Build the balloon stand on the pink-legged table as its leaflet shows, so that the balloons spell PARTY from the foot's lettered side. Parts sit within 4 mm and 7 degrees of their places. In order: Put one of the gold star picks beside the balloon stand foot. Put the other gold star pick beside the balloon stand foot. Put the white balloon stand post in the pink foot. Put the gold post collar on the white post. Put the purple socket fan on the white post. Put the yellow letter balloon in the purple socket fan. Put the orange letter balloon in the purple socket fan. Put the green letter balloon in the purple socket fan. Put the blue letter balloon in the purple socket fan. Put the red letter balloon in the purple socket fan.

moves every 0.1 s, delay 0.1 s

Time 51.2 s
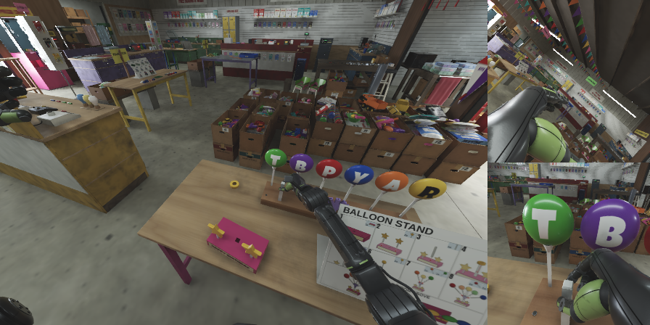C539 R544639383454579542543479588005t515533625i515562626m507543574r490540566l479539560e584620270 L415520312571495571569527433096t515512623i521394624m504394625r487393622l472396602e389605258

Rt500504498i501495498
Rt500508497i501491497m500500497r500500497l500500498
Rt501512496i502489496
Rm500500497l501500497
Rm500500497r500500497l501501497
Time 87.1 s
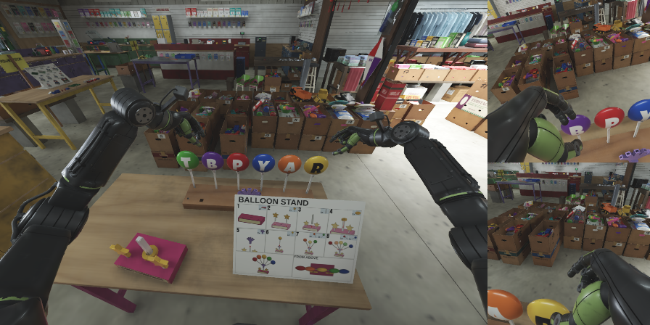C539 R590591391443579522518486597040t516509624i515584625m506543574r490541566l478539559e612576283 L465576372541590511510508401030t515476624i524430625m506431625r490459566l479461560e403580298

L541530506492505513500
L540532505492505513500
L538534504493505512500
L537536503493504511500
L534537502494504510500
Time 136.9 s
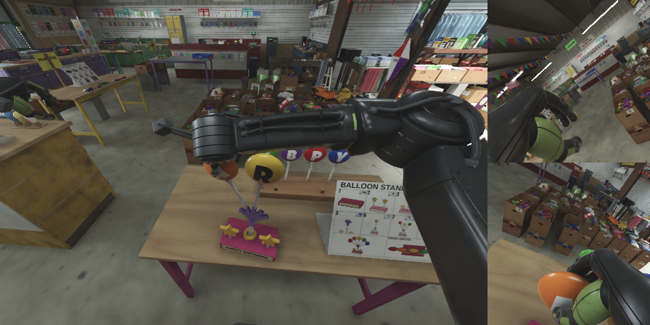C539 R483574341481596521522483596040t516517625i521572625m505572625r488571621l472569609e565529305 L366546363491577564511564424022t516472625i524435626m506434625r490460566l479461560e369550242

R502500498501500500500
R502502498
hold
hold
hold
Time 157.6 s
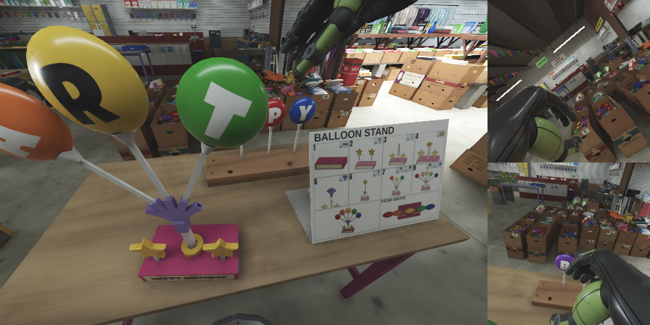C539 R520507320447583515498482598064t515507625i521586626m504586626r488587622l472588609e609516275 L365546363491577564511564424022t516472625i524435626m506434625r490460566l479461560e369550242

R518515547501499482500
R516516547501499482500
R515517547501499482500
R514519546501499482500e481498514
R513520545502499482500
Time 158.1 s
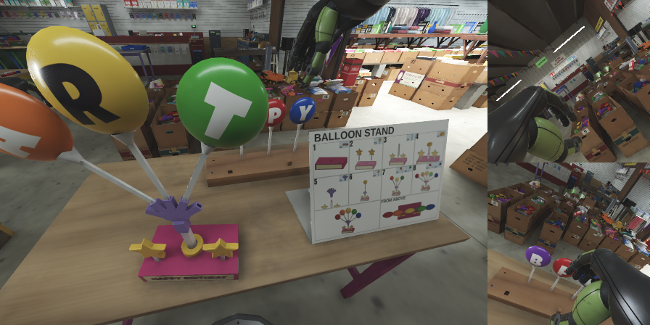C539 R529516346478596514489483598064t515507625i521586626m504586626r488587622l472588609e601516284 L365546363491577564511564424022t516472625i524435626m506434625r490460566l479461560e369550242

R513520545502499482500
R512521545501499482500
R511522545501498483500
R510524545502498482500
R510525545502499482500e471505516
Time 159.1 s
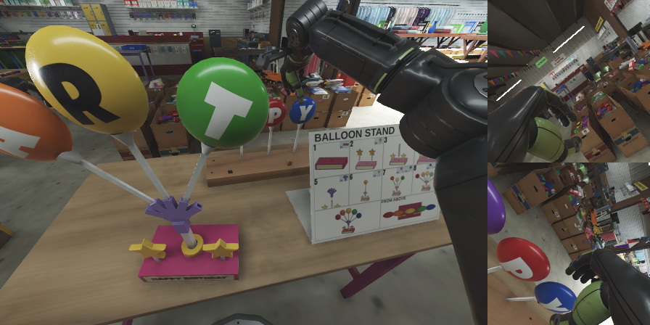C539 R542543394542589517475493597064t515507625i521586626m504586626r488587622l472588609e570522301 L366546363491577564511564424022t516472625i524435626m506434625r490460566l479461560e369550242

R504512516502499493500
R503508509501499496500
hold
hold
hold
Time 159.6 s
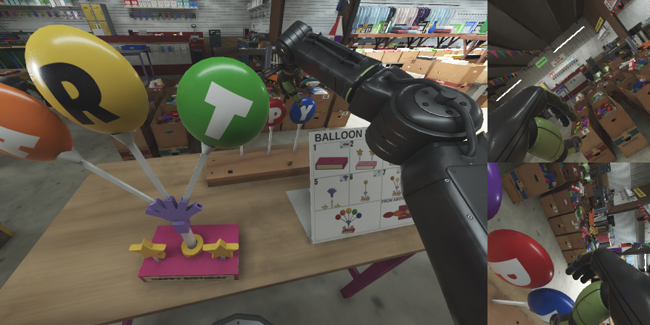C539 R544548401551584519474495596064t515507625i521586626m504586626r488587622l472588609e561527304 L366546363491577564511564424022t516472625i524435626m506434625r490460566l479461560e369550242

R501499499
hold
R502501499
R506504499500501501500
R512509499500502502500
R517517499500502502500
R519521499
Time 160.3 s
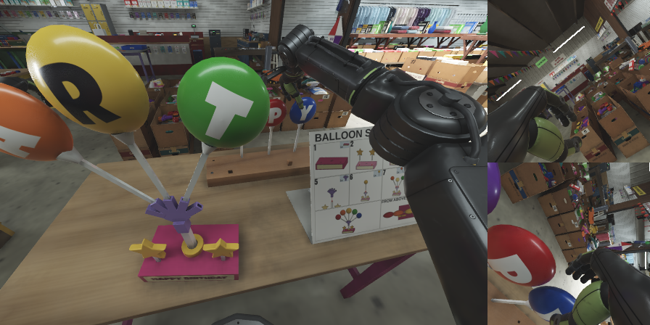C539 R546550401550585518475494597064t515507625i521586626m504586626r488587622l472588609e564528304 L366546363491577564511564424022t516472625i524435626m506434625r490460566l479461560e369550242

R515518500500501501500
R509512500t500502500i500496500m500495500r500495500l500497500
R505507499l500497500
R504503498i500495500m500495500r500495500l500498499
Rt500502500i500495500m500495500r500495500l499502499
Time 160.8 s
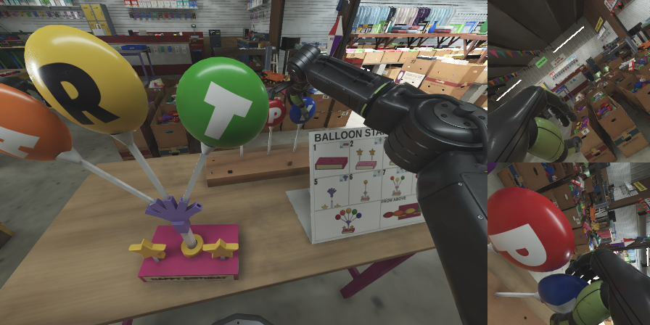C539 R552559402549585517477494597060t515508625i521583626m504583626r488583622l473584611e572532305 L366546363491577564511564424022t516472625i524435626m506434625r490460566l479461560e369550242

R501499499i500495500m500495500r500495500l499503498
Rt500502500i500495500m500494500r500495500l499505498
Rt500503500i500495500m500494500r500495500l499508498
Ri500495500m500494500r500495500
Rt500504500i500494500m500494500r500495500
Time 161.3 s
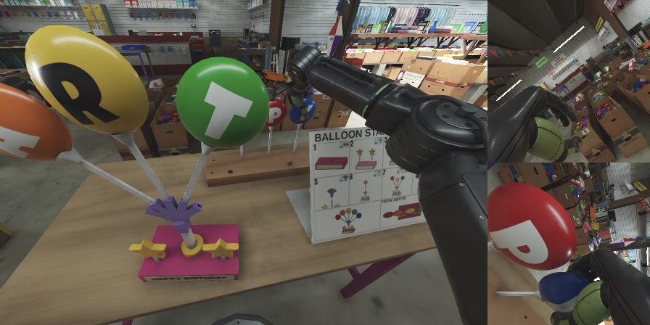C539 R553559402549585517477494597050t515511625i521576626m504575626r488576622l473584611e572532305 L365546363491577564511564424022t516472625i524435626m506434625r490460566l479461560e369550242

R501499499t500504500i500494500m500494500r500495500
Rt500505500i500494500m500494500r500495500
Rt500501500i500494500m500499500r500495500
Rt500503499i500498499m500498499r500493500
Rt500509499i500497499m501498499
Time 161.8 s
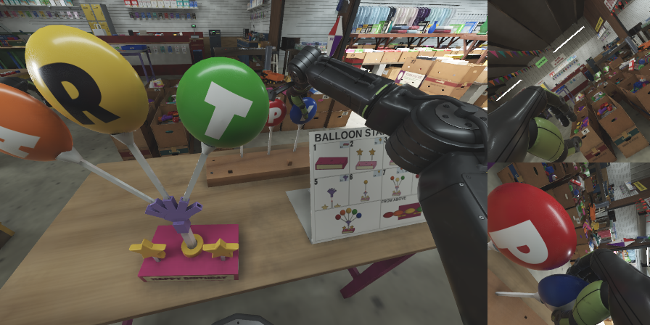C539 R553559402549585517477494597040t515513625i521569626m504569626r488569622l472590609e572532305 L366546363491577564511564424022t516472625i524435626m506434625r490460566l479461560e369550242

Rt501515498i500496499m501496499r500499500
R501499498t500517498i500495499m500496499r500498499
Ri500493499m500495499r500497499
Rm500495498r500497499
hold
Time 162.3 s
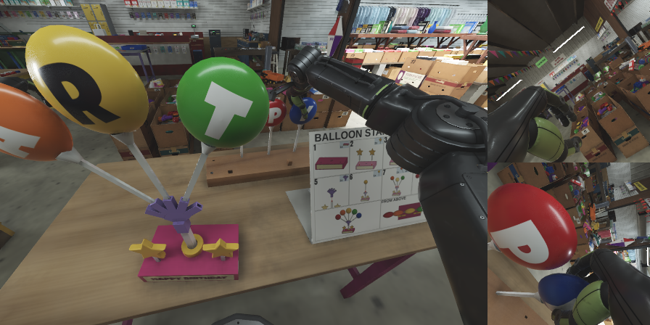C539 R553559401549585517477494597039t516514625i521568626m504568625r487567622l472590609e572532305 L366546363491577564511564424022t516472625i524435626m506434625r490460566l479461560e369550242

Ri500493498
hold
R501494499t499513498i500494498m500496499
R501487499i500495499
R501476499t499512498
R501467499
R497464488500501505500e496481493
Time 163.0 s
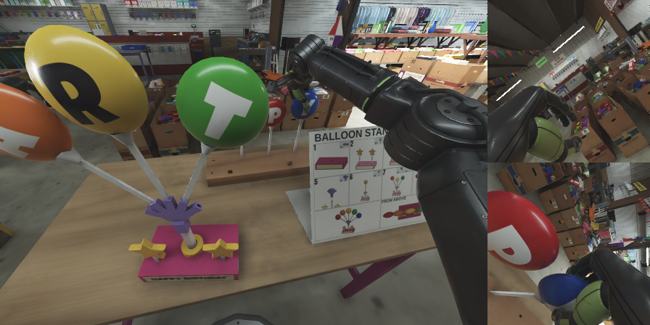C539 R553550402549585517477494597039t516514624i521568625m504568626r487567622l472590609e568529304 L366546363491577564511564424022t516472625i524435626m506434625r490460566l479461560e369550242

R492465473500502511500t499511499e516478488
R492468461500502514500e531480485
R490473456499502514500e533484483
R489477453499502513500i500496499m500497499e530486483
R487480453499502512500e527489482
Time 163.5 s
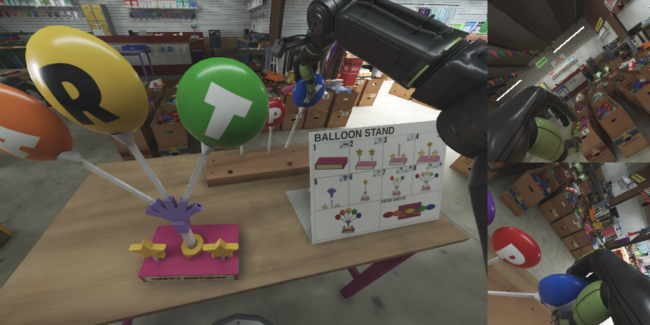C539 R547536385531594516481490598039t515514624i521568625m504568625r487567622l472590609e579521298 L366546363491577564511564424022t516472625i524435626m506434625r490460566l479461560e369550242

R488482452499502512500e525491483
R489483451499502512500e524493483
R489485450499502512500e523494483
R489487449499502512500e521495483
R489489449499502512500e520496483
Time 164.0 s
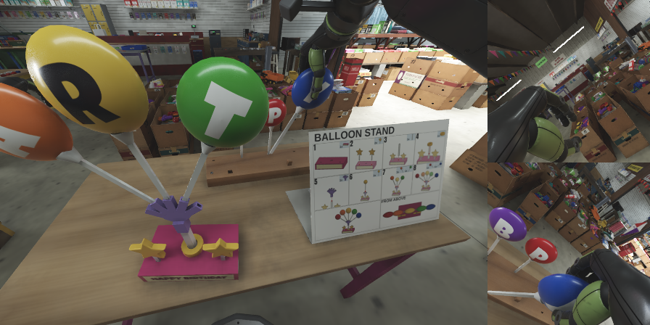C539 R540528358511598514487487598039t515514624i521568625m504568625r487567622l472590609e594516288 L365546363491577564511564424022t516472625i524435626m506434625r490460566l479461560e369550242

R490491449498502511500
R491492449498502511500
R491493448499502511500
R491495448499502511500
R491497448499502512500e514498482
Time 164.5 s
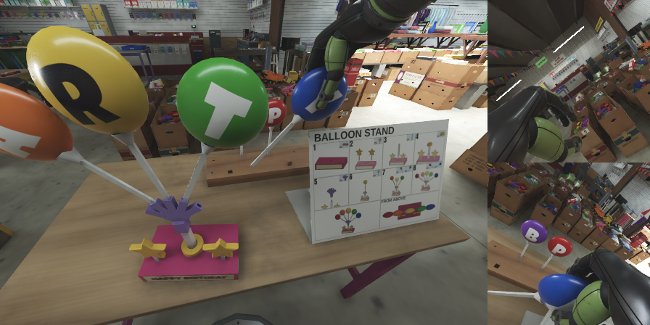C539 R534524331491599513493486599039t515514624i521568625m504568625r487567622l472590609e605515279 L365546363491577564511564424022t516472625i524435626m506434625r490460566l479461560e369550242

R491499449498502512500e514498481
R491500449498501511500e512498483
R492502454499501510500
R493504461499501510500
R495504471499501508500
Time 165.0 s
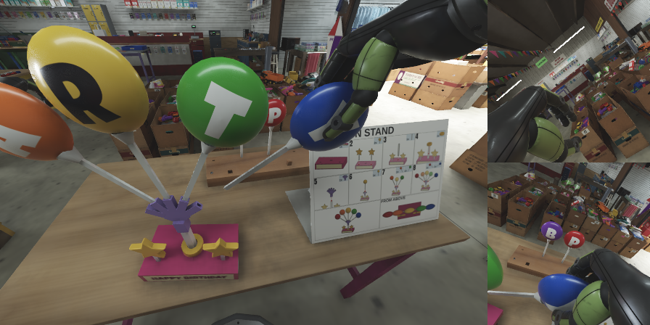C539 R528524305472595513499486599039t515514624i521568625m504568625r487567622l472590609e612514270 L365546363491577564511564424022t516472625i524435626m506434625r490460566l479461560e369550243

R496504481499501504500
R498503490499500502500
hold
hold
hold
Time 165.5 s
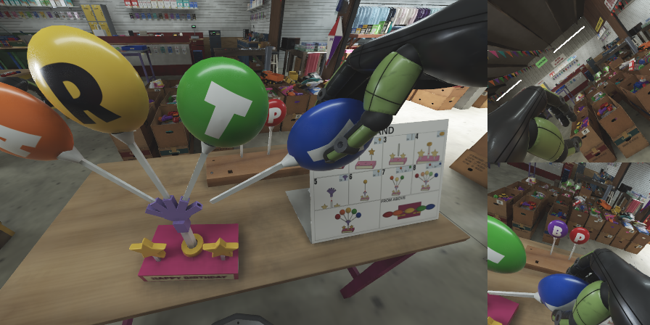C539 R527526297466593512500487599039t515514624i521568625m504568625r487567622l472590609e614514268 L365546363491577564511564424022t516472625i524435626m506434625r490460566l479461560e369550243

R501499500
hold
R501499501
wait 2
R501500500
hold
R499500501
R496502503499499500500
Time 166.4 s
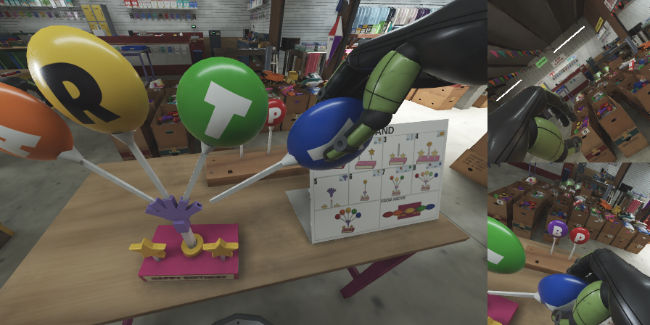C539 R526525297466593512500487599039t515514624i521568625m504568625r487567622l472590609e614514268 L365546363491577564511564424022t516472625i524435626m506434625r490460566l479461560e369550243

R493504505498499501500
R492505506498499501500
R493505505499498501500
R495504504
R498502502
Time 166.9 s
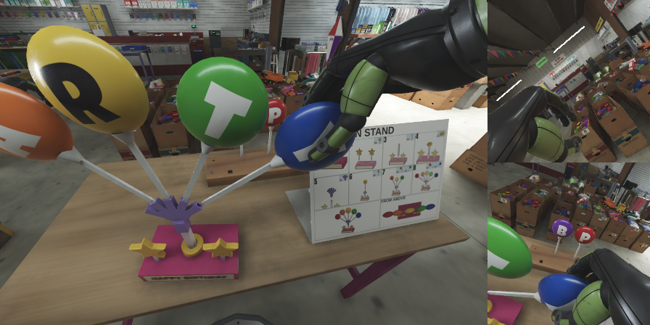C539 R523528300465593509498490599039t515514624i521568625m504568625r487567622l472590609e612514271 L365546363491577564511564424022t516472625i524435626m506434625r490460566l479461560e369550243

R499500501499500500500
hold
hold
hold
hold
R501501499
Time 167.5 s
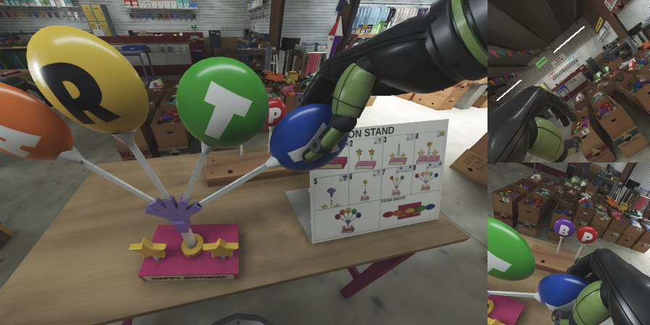C539 R521528300465594508497491600039t515514624i521568625m504568625r487567622l472590609e611514272 L365546363491577564511564424022t516472625i524435626m506434625r490460566l479461560e369550243

R500502500
R499503501
R498504501
R498503500
R499502500
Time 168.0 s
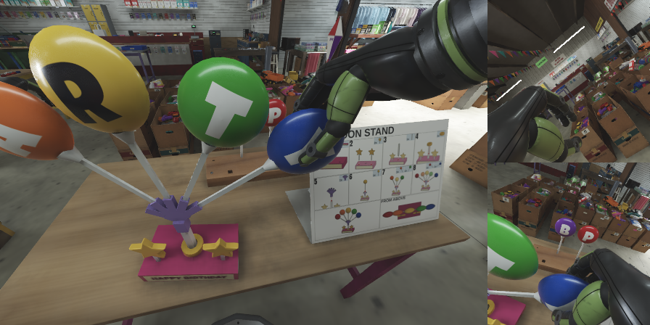C539 R520530300465593508497491600039t515514624i521568625m504568625r487567622l472590609e611514272 L365546363491577564511564424022t516472625i524435626m506434625r490460566l479461560e369550243

R500501500
R499501500
R498501499
R498501499
R497502500501500500500
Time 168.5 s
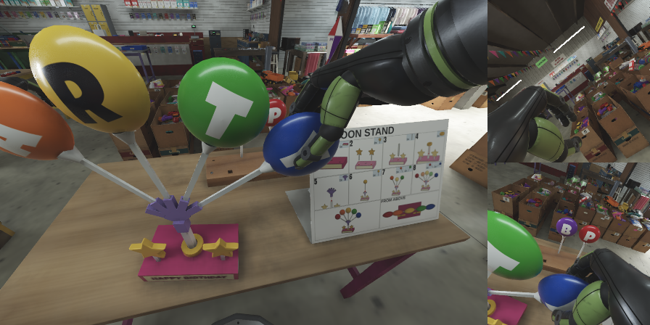C539 R519531300465594508497491600039t515514624i521568625m504568625r487567622l472590609e610514273 L365546363491577564511564424022t516472625i524435626m506434625r490460566l479461560e369550243

R497502500
R498502500
R498502500
R497502500
R497502500
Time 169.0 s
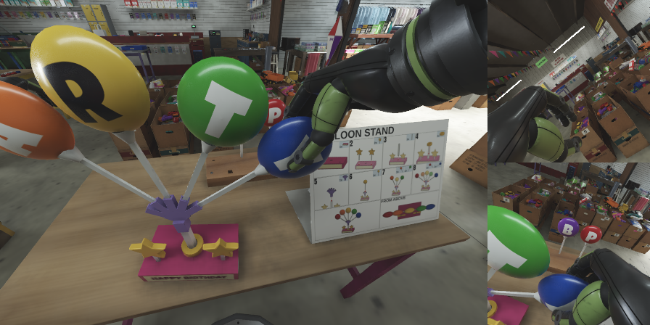C539 R517532300466593509497490599039t515514624i521568625m504568625r487567622l472590609e609514274 L365546363491577564511564424022t516472625i524435626m506434625r490460566l479461560e369550243

R497503500e498496499
R498503500e499497499
R498502499
R498502499
R497502500
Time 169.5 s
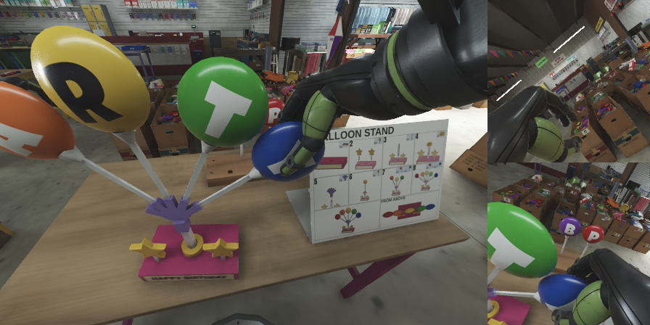C539 R515534300466593509497490599039t515514624i521568625m504568625r487567622l472590609e607512274 L365546363491577564511564424022t516472625i524435626m506434625r490460566l479461560e369550243

R501499500
R502499500
hold
hold
hold
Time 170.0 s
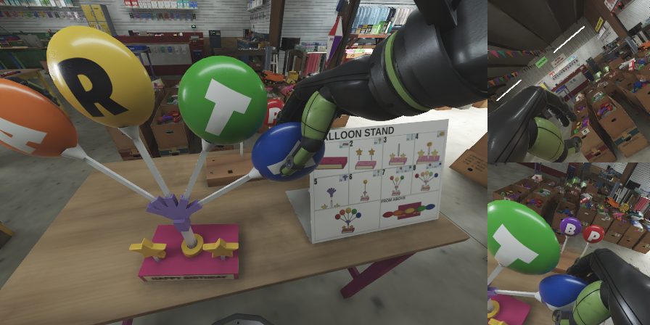C539 R515534300466593509497490599039t515514624i521568625m504568625r487567622l472590609e607512275 L365546363491577564511564424022t516472625i524435626m506434625r490460566l479461560e369550243

Rt501511499i499496499m500496499r501497499
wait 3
Rt500507499i500497499m500498499r500499500
Rt500501500i500499500m500499500r500499500
Rt500498500i500502500m500502500r500502500l500502499
Rt500496500i500504500m500504500r500504500l500504499
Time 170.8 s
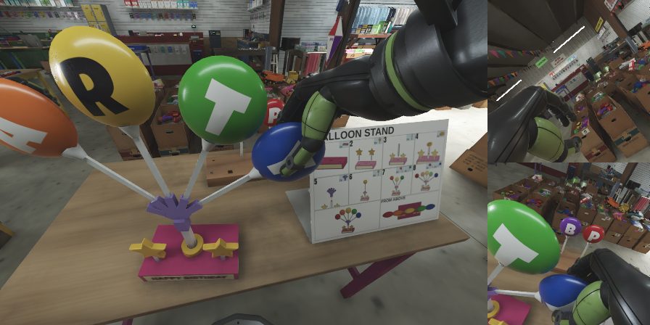C539 R515534300466593509497490599040t515513624i521569625m504568626r488567622l472590609e607512275 L365546363491577564511564424022t516472625i524435626m506434625r490460566l479461560e369550243

Rt500493500i500512500m500511500r500507500l500507497
Ri500512500m500514500r500512500l500506498
Rt500499500m500511500r500512500l500501500
Rt500504500m500505500l500495502
R502497500l500493502
